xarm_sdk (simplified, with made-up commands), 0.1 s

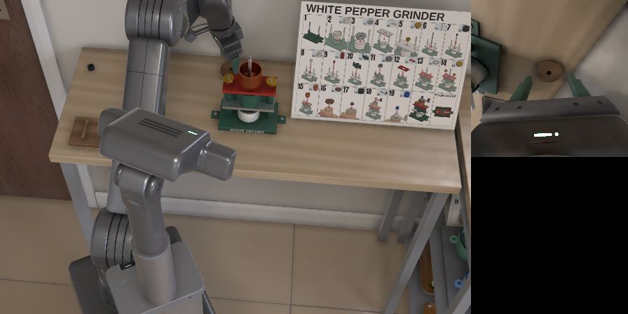R 561 -443 46, 0 -18 -98, 100 1 0, 73. Base. Camera -630 86 1372, 54 -25 -80, -41 -91 1
arm.set_servo_cartesian([560.8, -443.1, 45.8, -179.9, 10.1, 90.6])
arm.set_gripper_position(566)
base.move(0.0, 0.0, 0.0)

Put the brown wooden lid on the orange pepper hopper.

arm.set_servo_cartesian([561.4, -442.6, 43.7, -179.9, 10.1, 90.6])
